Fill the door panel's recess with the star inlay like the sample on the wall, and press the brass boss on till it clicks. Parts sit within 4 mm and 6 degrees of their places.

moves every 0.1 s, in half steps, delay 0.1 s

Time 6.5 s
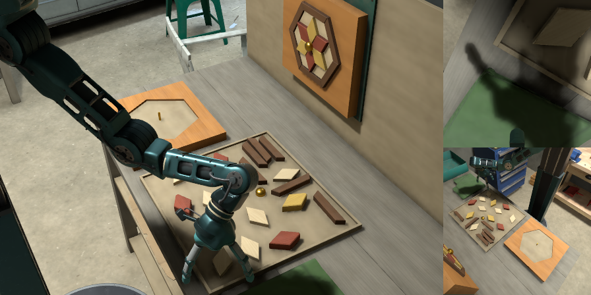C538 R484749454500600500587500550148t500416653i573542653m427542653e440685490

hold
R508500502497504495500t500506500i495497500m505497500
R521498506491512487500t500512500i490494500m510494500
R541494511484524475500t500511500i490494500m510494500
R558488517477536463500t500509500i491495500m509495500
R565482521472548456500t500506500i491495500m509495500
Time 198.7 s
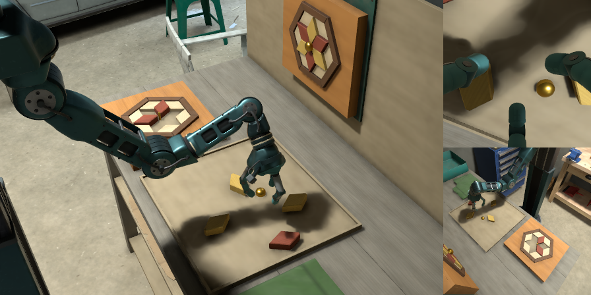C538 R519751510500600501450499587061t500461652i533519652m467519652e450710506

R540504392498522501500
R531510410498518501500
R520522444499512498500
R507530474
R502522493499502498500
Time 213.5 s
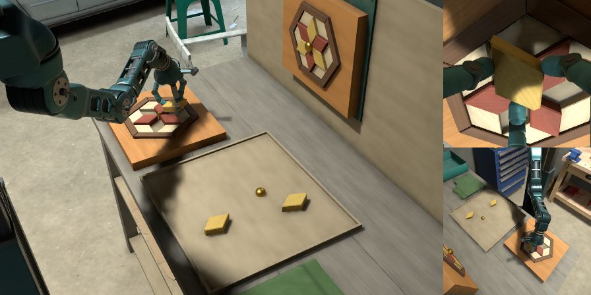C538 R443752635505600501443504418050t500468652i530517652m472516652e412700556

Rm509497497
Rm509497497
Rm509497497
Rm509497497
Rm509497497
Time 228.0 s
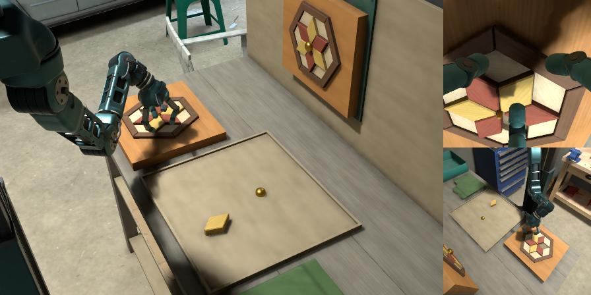C538 R437751598504599509401504510061t500461652i533519652m467519652e404721533

R559500375496528501500
R559500375495528504500
R558500373495530504500
R559500375494530502500
R559502375496528501500
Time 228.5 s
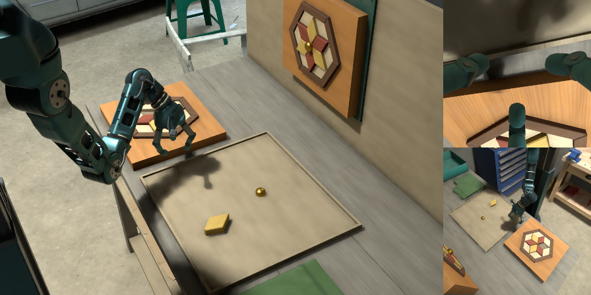C538 R452751566504600506406502534061t500461652i534519652m467519652e408727517

R558502376496528501500
R559500375497528502500
R559500375495528504500
R559500375497528502500
R559500375497528502500
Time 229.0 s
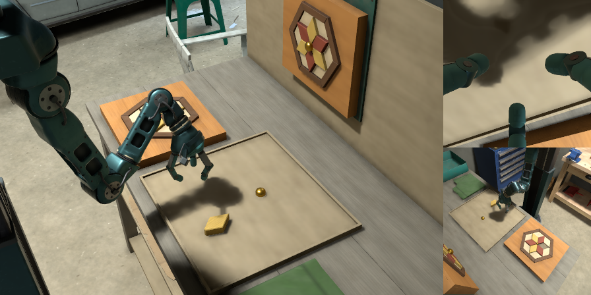C538 R467751534502600502418500557061t500461652i534519652m467519652e410730505

R559500378497528502500
R553504390496526501500
R545510409496522501500
R530524441498514501500
R516532472
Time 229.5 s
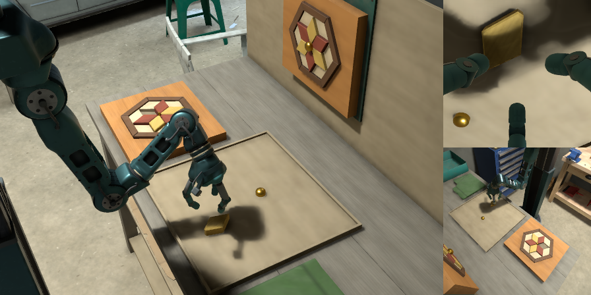C538 R480753506500600501432500573061t500461652i534519652m467519652e415729499

R504524492
hold
hold
R501500502
R501504502
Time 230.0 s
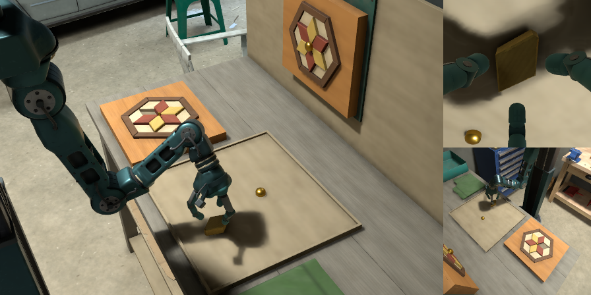C538 R481757504500600501433500574061t500461652i534519652m467519652e414730498

R500518500
R500532500498502501500
R500540500
R500540500
R500526500
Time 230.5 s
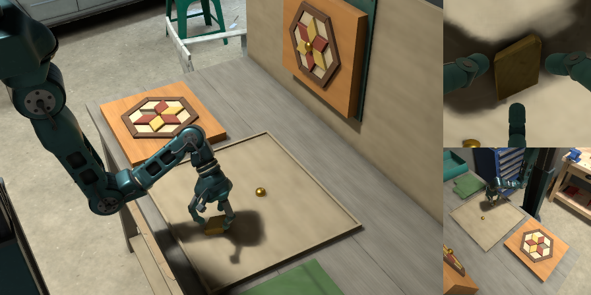C538 R481763504499600500433500575061t500461652i534519652m467519652e412730497

hold
hold
hold
Rt500505500i497498500m504498500
hold
Rt500505500
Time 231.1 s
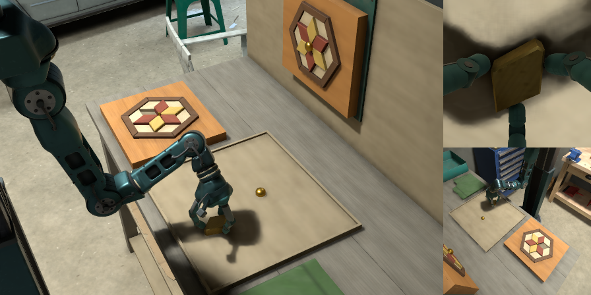C538 R481765504500600500433500575055t500465652i532518652m469518652e411730497

Rt500501500i497498500m503498500
Rt500501500i499500500m501500500
Rt500505499i495497499m505497499
Rt500508497i491495497m509495497
Rt500510497i489494497m511494496
R500490500
R500470500
R496448508502496499500i491495497m509495497
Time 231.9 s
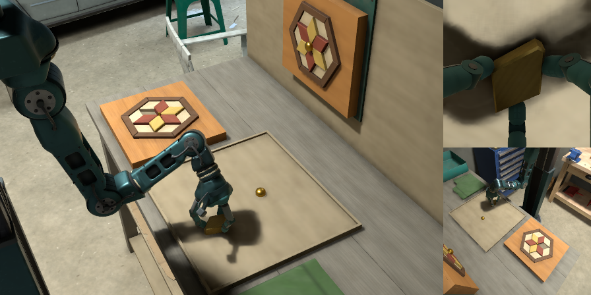C538 R481763504500600500433500575051t500466652i529517652m471517652e412730497

R489434524500490500500
R475440553500478500500
R459462588500466500500
R448486612500456500500
R443496621502452499500
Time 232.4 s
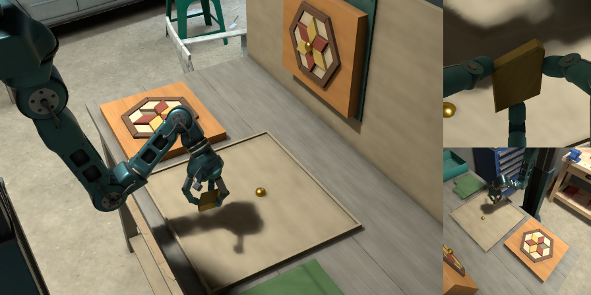C538 R474751520500600500418500558051t500466652i529517652m471517652e412730502

R441500625503452500500
R442502627504450502500
R442502627504450502500
R442500627503450500500
R442500627503452500500
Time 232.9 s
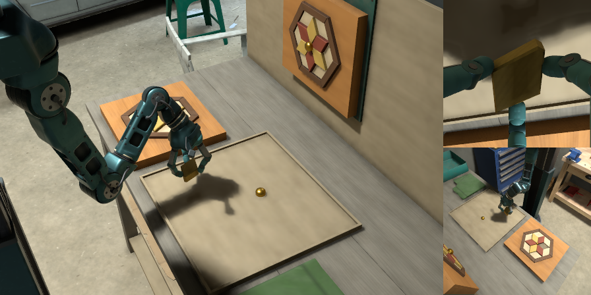C538 R459751552500600501402500518051t500466652i529517652m471517652e408729510

R443500628503450500500
R443500628504450502500
R442500627504450502500
R442500627504452502500
R442500627503450500500i492494497m508494497
